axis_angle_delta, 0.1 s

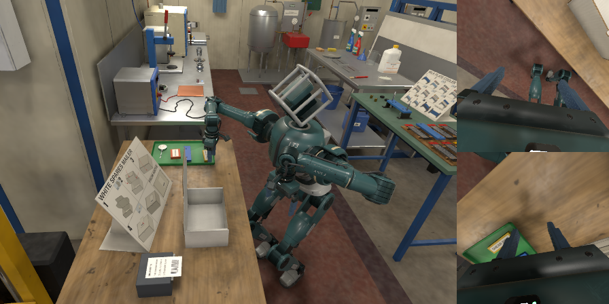R 347 -262 908, 0 1 -100, 76 65 1, 57. L 369 241 994, 0 0 -100, 0 -100 0, 110. Base. Camera 1006 744 1721, -51 -67 -55, -81 58 5

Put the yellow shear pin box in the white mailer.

right position: -1.8 -4.7 -0.9; rotation: -0.02 0.01 -1.00 22.0; gripper: 5.1
left position: 0.0 0.0 0.0
base: 0.0 0.0 0.0
